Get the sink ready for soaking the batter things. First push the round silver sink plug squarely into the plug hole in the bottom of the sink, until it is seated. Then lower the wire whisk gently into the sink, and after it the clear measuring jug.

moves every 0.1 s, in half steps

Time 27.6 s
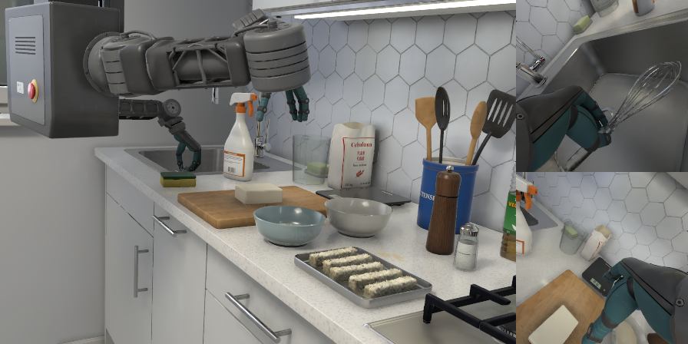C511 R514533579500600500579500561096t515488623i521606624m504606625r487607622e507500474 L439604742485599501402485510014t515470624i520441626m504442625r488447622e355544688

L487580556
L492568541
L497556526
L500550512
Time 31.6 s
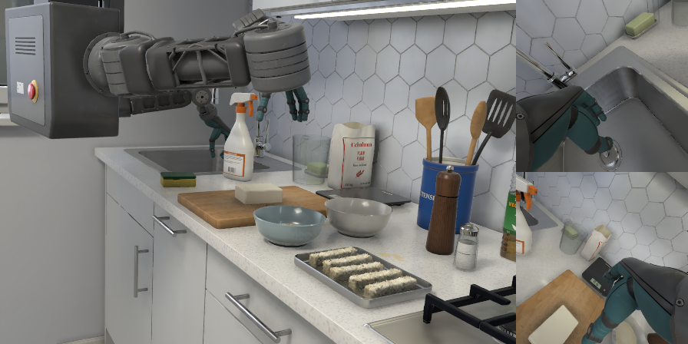C511 R514533579500600500579500561096t515488623i521606624m504606625r487607622e507500474 L472583725487599492416485448032t515476624i520430626m504430625r488430621e371543688

L570428447500470500500
L570430447500474500500
L568430446500476500500e569474493
L568430444500480500500
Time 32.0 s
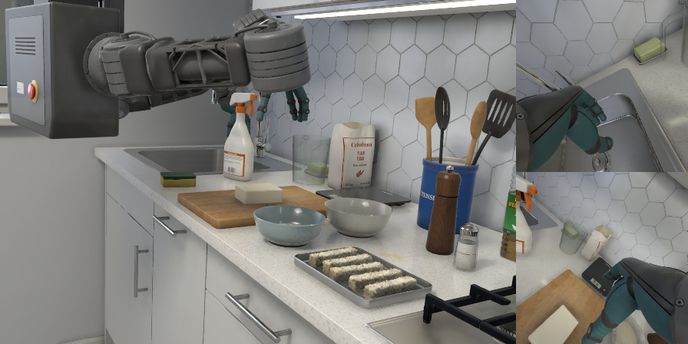C511 R514533579500600500579500561096t515488623i521606624m504606625r487607622e507500474 L487568713489599490427486433032t515476624i520430626m504430625r488430621e385540687

L567432442500484500500
L567434438
L566436436500496500500
L566440434
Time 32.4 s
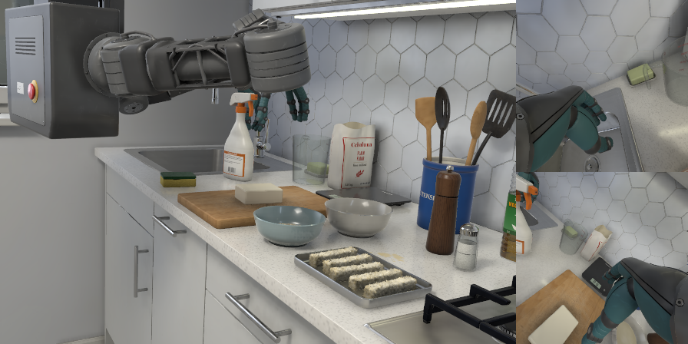C511 R514533579500600500579500561096t515488623i521606624m504606625r487607622e507500474 L502554700490599489432485428032t515476624i520430626m504430625r488430621e401533683

L565446427502496498500
L567454420505496495500
L566464415507494493500
L563476411510492490500e553482460
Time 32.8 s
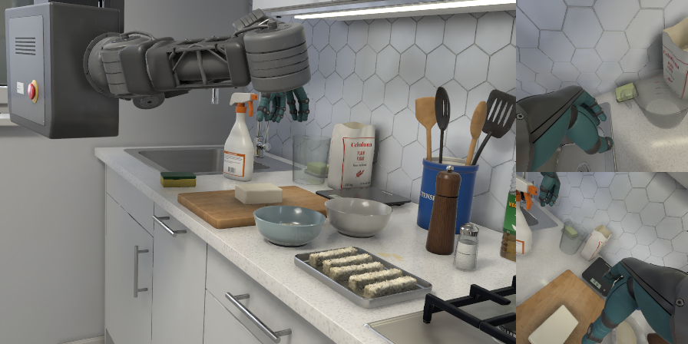C511 R514533579500600500579500561096t515488623i521606624m504606625r487607622e507500474 L516545683494600493434491425032t515476624i520430626m504430625r488430621e416527674

L562488406513490488500e549486457
L560498404515488487500
L558506403517488487500
L553510409517488487500
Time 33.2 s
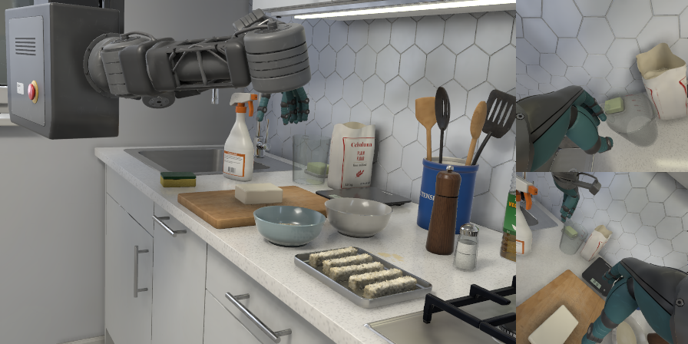C511 R514533579500600500579500561096t515488623i521606624m504606625r487607622e507500474 L529544663503600505441506420032t515476624i520430626m504430625r488430621e426526663

L545514419515490489500e539488449
L532518441512492492500e525484464
L519520467507496495500e513482484
L509514487
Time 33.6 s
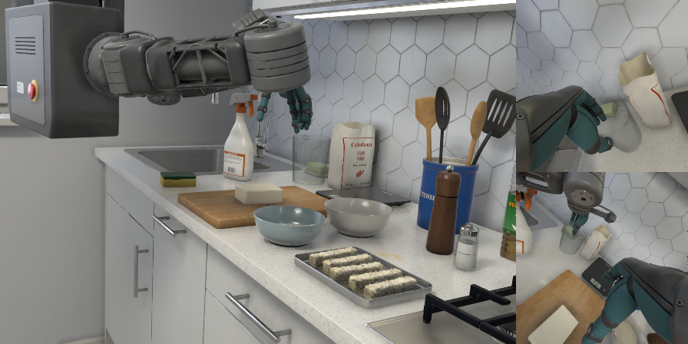C511 R514533579500600500579500561096t515488623i521606624m504606625r487607622e507500474 L535548652508599513445515418032t515476624i520430626m504430625r488430621e432523655

L502504498500500498500
hold
hold
L501516506e499496506
